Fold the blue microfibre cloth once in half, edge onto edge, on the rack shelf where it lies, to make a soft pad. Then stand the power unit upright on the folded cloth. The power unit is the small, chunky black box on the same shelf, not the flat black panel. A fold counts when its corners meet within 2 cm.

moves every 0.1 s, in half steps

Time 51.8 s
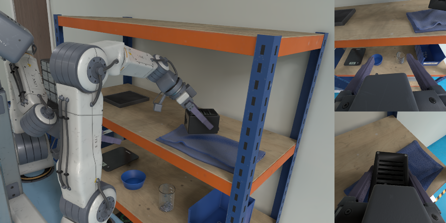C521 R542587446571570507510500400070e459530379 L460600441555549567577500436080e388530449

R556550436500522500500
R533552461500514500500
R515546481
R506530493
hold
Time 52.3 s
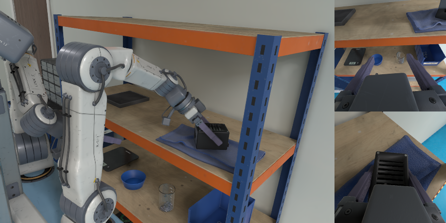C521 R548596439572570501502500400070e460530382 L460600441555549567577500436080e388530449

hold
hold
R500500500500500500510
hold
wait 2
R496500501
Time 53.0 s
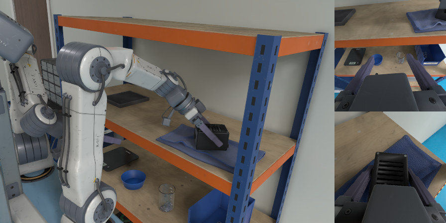C521 R548596439572570501502500400080e461530382 L460600441555549567577500436080e388530449

R485488500
R469472500
R449450499
R430436500
R412432503500504500500
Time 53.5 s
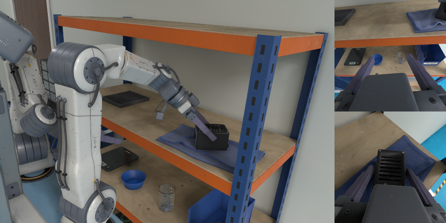C521 R541590439572569501502500400080e457530377 L460600441555549567577500436080e388530449

R398438510500506500500
R393448515500508500500
R394456515500508500500
R410464513
R427474509
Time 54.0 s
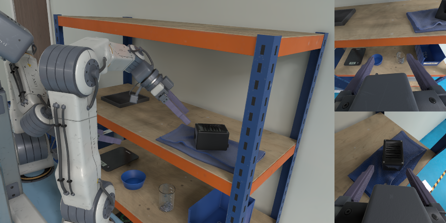C521 R520579442572569498497501400080e457531372 L460600441555549567577500436080e388530449

R455484506499502502500
R476494504
hold
R498500499
hold
hold
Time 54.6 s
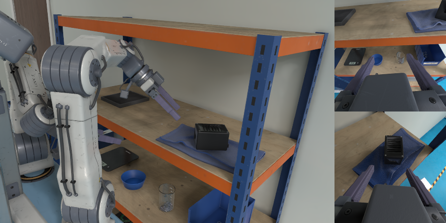C521 R514577442572570498496500400080e457531371 L460600441555549567577500436080e388530449

hold
hold
hold
hold
hold
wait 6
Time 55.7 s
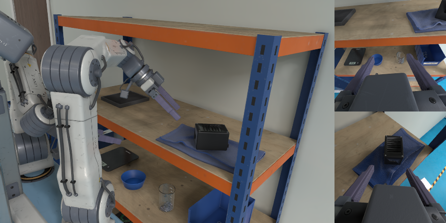C521 R514577442572570498496500400080e457531371 L460600441555549567577500436080e388530449

done
